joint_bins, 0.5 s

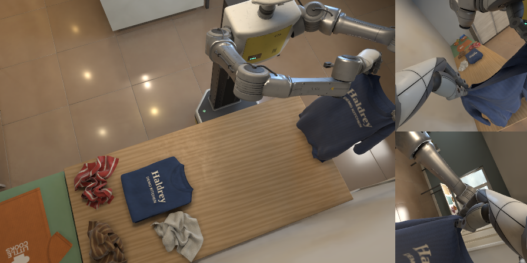R joints 122 35 -94 97 -6 21 93, 450 267 1461, 26 51 -82, -50 80 33, 0, tips 17 41 135, 24 55 136, 7 53 136, -11 51 132. L joints 89 60 -38 71 124 -102 -43, 657 265 1461, 0 -9 -100, 2 100 -9, 0, tips 17 -41 135, 26 -54 136, 7 -54 136, -11 -51 132. Torso joints 880. Base. Camera 790 -577 2459, -31 12 -94, 34 94 0

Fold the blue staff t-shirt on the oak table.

122 136 127 140 124 123 125 0 128 128 128 128 128 128 128 128 128 128 128 128 124 126 127 139 126 135 134 1 128 128 128 128 128 128 128 128 128 128 128 128 128 128 128 128
